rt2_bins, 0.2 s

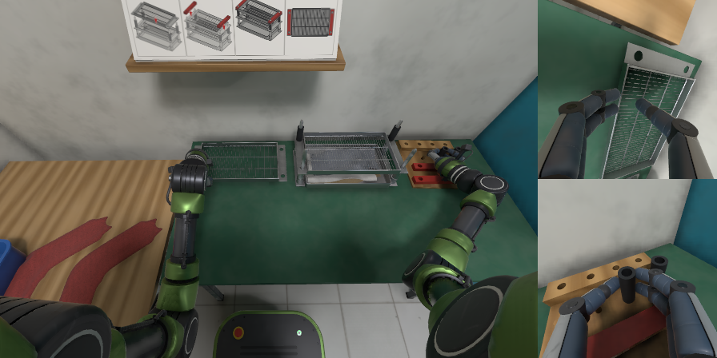R 681 -635 850, 86 -35 -37, -38 -93 0, 18, tips 0 -18 146, 12 18 147, -12 17 147. L 585 213 853, 38 5 -93, 91 14 38, 22, tips 0 20 146, 12 -18 147, -12 -19 146. Base. Head 0 55. Camera 106 -2 1509, 57 0 -82, 0 -100 0

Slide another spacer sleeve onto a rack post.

0 128 128 128 128 128 128 250 128 127 127 128 129 127 128 129 128 128 128 128 128 128 128 210 128 128 128 128 128 128 128 128 128 128 128 128 128 128
